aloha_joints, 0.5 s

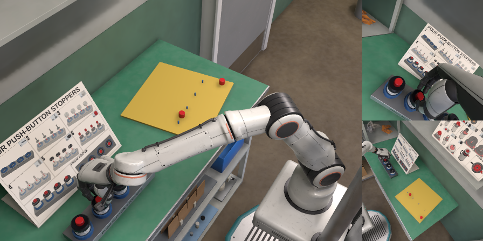R joints -49 29 79 -54 60 53, 601 486 108, 4 0 -100, 100 -1 4, 31, tips 21 40 177, 34 92 178, 8 93 178, -14 57 87, -31 57 79. Torso joints 373. Base. Camera 15 884 1201, 38 -56 -74, -83 -56 0
[-0.863, 0.510, 1.372, -0.950, 1.044, 0.924, 0.23, 0.021, 0.040, 0.177, 0.034, 0.092, 0.178, 0.008, 0.093, 0.178, -0.014, 0.057, 0.087, -0.031, 0.057, 0.079, 0.373, 0.000, 0.000, 0.000]

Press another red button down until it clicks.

[-0.829, 0.539, 1.280, -0.921, 1.080, 0.831, 0.23, 0.021, 0.040, 0.177, 0.034, 0.092, 0.178, 0.008, 0.093, 0.178, -0.014, 0.057, 0.093, -0.030, 0.056, 0.084, 0.373, 0.000, 0.000, 0.000]
